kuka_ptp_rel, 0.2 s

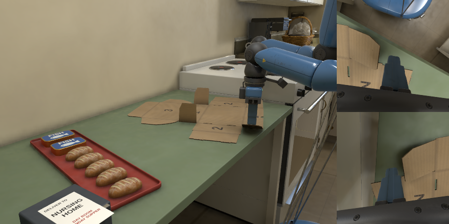R joints 31 -2 102 0 -100 -38, 376 -394 840, 0 0 -100, -12 99 0, 0. L joints -31 -12 113 0 -100 38, 318 72 844, 0 0 -100, -12 99 0, 0. Torso joints 744. Base. Camera 180 1041 1172, 40 -87 -30, -91 -42 -2

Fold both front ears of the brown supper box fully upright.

R: PTP_REL {A1 -0.05, A2 -0.15, A3 -1.10, A4 0.02, A5 1.29, A6 0.05}
R: GRIP(0.2)
L: PTP_REL {A1 -0.40, A2 0.02, A3 -1.30, A4 -0.02, A5 1.31, A6 0.39}
